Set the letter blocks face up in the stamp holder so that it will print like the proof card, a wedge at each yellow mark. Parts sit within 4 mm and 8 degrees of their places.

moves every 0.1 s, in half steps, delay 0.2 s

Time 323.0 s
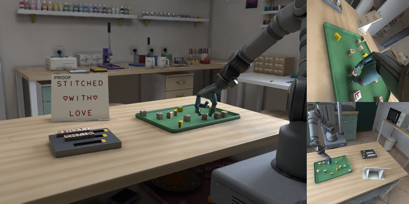C512 R547571513500600500406500534012t512522604i513557605m505536562e600483446

R499498501t500503500i500496500
R499488501t500499500i500499500
R499476501t501505499i501495499m500500499
R500454500t501510497i502490497m500500497
R493438496t501513496i502488496
R466432486499508499500m500500497
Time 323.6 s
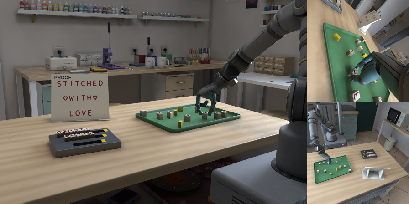C512 R547570513500600500406500534009t513524604i513554605m505536562e600482446

R432440475499516499500t501513497i501487496m500500497
R399464462500524500500
R381486455500528500500m500500497
R374500448500530500500
R370504444500530500500
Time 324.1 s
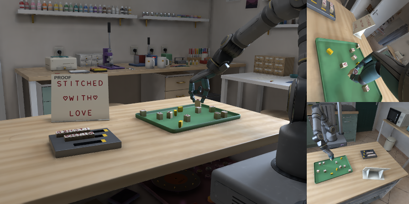C512 R537557509501600499409501541007t513525604i513553605m505537557e593477438

R372506439501530501500t501513496m500500498
R377506431500530503500
R379506423500530503500
R382504417500530503500m500501498
R385504412501530501500
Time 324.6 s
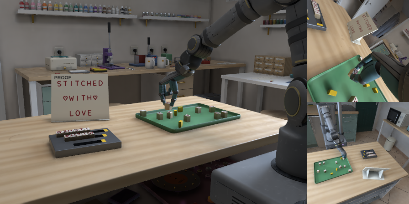C512 R510558497501600499420501561007t513526604i513553605m506537554e579475433

R386504407500530500500
R391506403500532500500
R392506402501532501500
R396506400501530501500
R400504402501528501500
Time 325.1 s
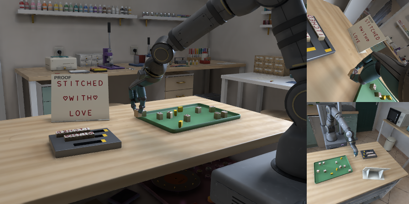C512 R485560478501600499436502577007t513526604i513553605m506538552e564476425

R416504414500524503500
R435504430500520503500
R456502454499514501500
R473502470
R484500485500504500500
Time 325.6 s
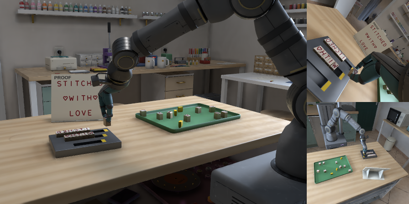C512 R465561459500600500453501588007t513526604i513553605m506538552e550482419

R493500490
hold
hold
hold
hold
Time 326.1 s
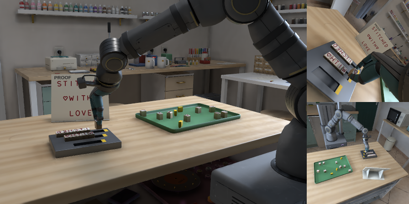C512 R461561454500600500456500590007t513526604i513553605m506538552e547485418

hold
hold
R503498503
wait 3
R501500501499502501500
R499502501496502504500
R499508501496502507500
R499510501496500507500
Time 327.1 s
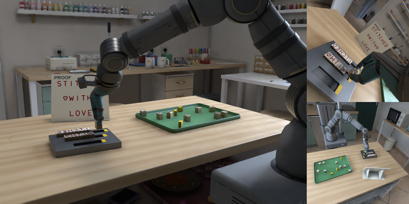C512 R461561454500600499456501590007t513526604i513553605m506538552e547485418

R499512501
R500512503
R500514503
R500514500
R500514500
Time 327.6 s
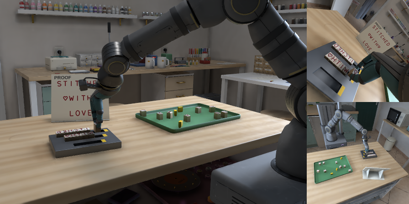C512 R461564454496600497456501590007t513526604i513553605m506538552e547485418

R500512500e496504507
R500510500
R501510501
R500510500
R499510501
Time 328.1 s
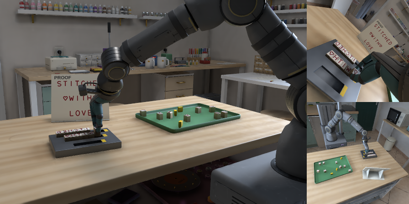C512 R460567454496600497457501590007t513526604i513553605m506538552e546486419

R499510501
R499508499
R500506500
R500502500
hold
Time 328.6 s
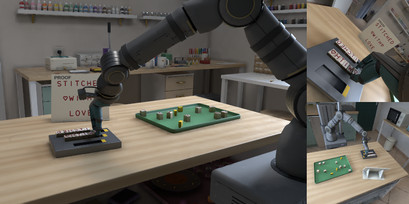C512 R460569454497600497456501590007t513526604i513553605m506538552e544487419

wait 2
R501500501t501509497i502491497
Rt500503499i500497499
Rt500499500i500501500
R501498501t500499500i500501500
R501488501t500498500i500502500
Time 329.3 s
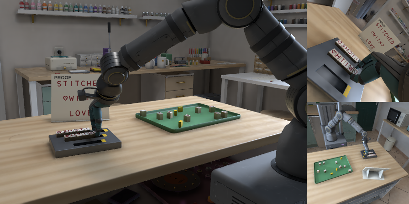C512 R460570454496600497456501590008t512525604i513554605m506538552e544487419

R503476503t500498500i500502500
R510456510500502500500t500495500i500505500m500499502
R520444523500504500500i500504500m500500505
R547456552500508500500m500500505
R573476580501512499500m500500505
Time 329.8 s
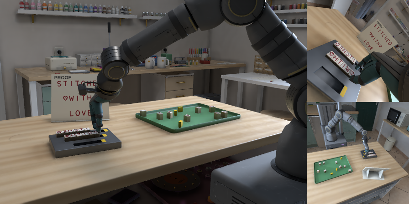C512 R460565454496600497457501590014t512521604i513558605m506537553e546486419

R594494604501516499500m500500505
R605502615500518497500
R610504620500520497500m500499503
R612504620500520497500m500500501
R612504620501520499500m500500501
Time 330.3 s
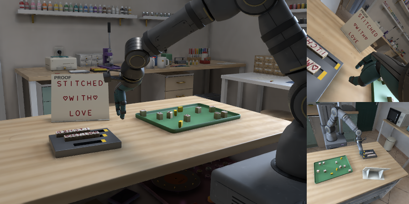C512 R477561473497600498466501594017t512519604i513560605m506537561e554480422

R612506620501520499500
R611504621500520497500
R611506621500520497500
R610504622500518497500
R608504618500518497500
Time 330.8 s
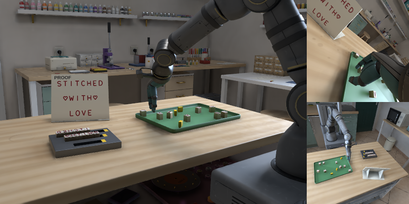C512 R501562499498600498481501598017t512519604i513560605m506537562e561478427

R594504601501516499500
R575504580501514499500
R550502555
R533500535501506499500
R517500520
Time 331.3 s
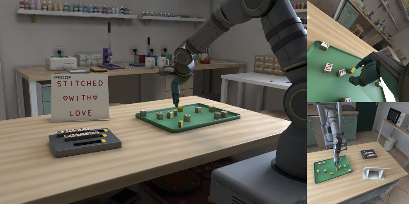C512 R522563521499600499493501600017t512519604i513560605m506537562e564480436

R511500511
hold
hold
hold
hold
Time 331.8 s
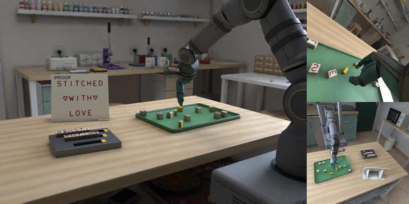C512 R525563525500600499495501600017t512519604i513560605m506537562e565481439

hold
hold
R499500499
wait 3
R493506504
R486512506
R479522507
R479528507
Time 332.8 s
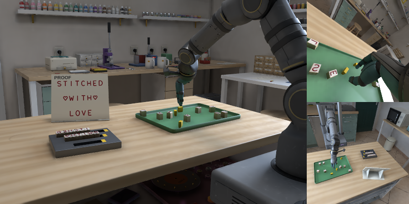C512 R525564525500600499495501600017t512519604i513560605m506537562e564481439

R487532504
R494528503
R499522501
R501514501
R501508501
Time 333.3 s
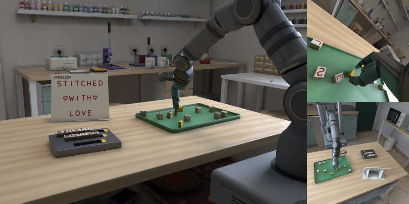C512 R521569526500600499495501600017t512519604i513560605m506537562e561485441

hold
hold
hold
R500500500t500503500i500497500
R500502500t500505500i500495500
Ri500495500
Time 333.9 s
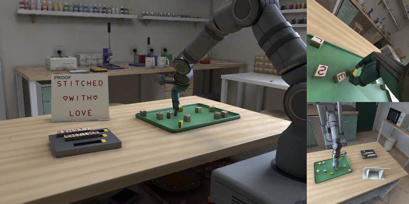C512 R521571526500600499495501600017t512519604i513560605m506537562e560485442

Rt500504500i500494500
Rt500504500i500494500
R501496501t500504500i500494500
R501488501t501502499i501496499
R501474501t501508498i501492497m500500498
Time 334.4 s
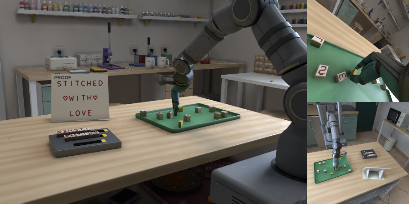C512 R521572526500600499495501600009t512524605i513553606m506537562e560485442

R499450499t501513496i502487495m500500497
R494432492t501514496
R472432463500494500500t501515496i502487496m500500497
R447446434500488500500
R422470403499484499500m500500497
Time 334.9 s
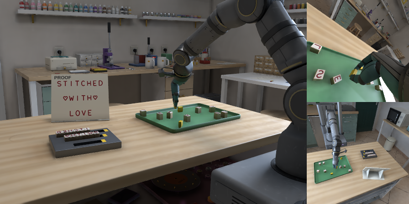C512 R520563525500600500495500600007t513524604i513551605m506537560e562483440

R409490387499482499500i502486495
R403504379499480499500
R402508378500480500500m500500498
R402508378499480501500
R402508378499480501500
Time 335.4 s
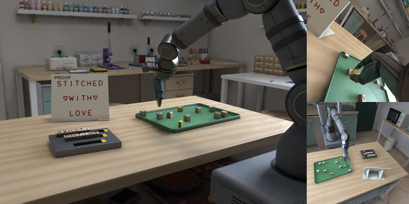C512 R503558503500600499482501598007t513525604i513552605m506537556e562479430

R402508378499480501500m500500498
R402508378500480500500e472510480
R402508378500480500500
R406508382500480500500
R417508399499482501500
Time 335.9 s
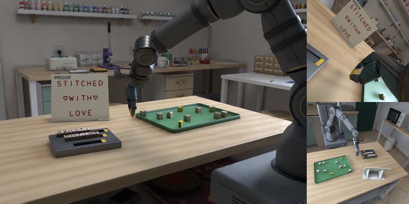C512 R481560477500600500468500595007t513525604i513552605m506537554e557479423

R436506420499486501500
R456504445499490501500
R473500465
R484500482500496500500
R491500492
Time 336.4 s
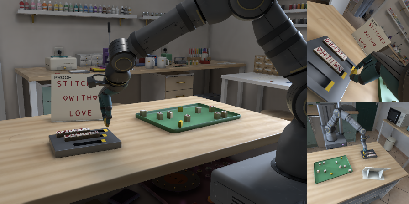C512 R466562458500600499457501590007t513525604i513552605m506537553e550483420

hold
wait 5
R503498503
hold
hold
hold
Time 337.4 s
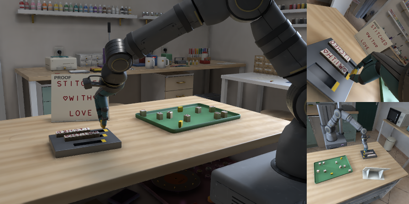C512 R464562456500600499456501590007t513525604i513552605m506537553e549483419

R500500500504500504500
R500502497511500508500
R497510494516500513500
R497516494518502513500
R497520497514502511500
R499520499
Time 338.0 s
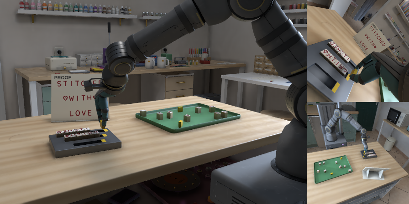C512 R464562455497600505456494590007t513525604i513552605m506537553e549483417

R500516500
R500510500
R501506501
hold
hold
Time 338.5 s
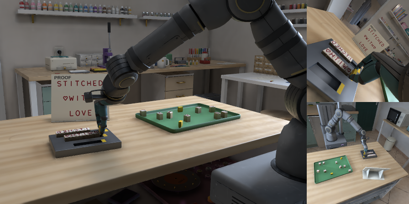C512 R463566455492599511458487590007t513525604i513552605m506537553e547484415

hold
R501500501
R500504503
R500506503
R501506499
R504502496499500499500
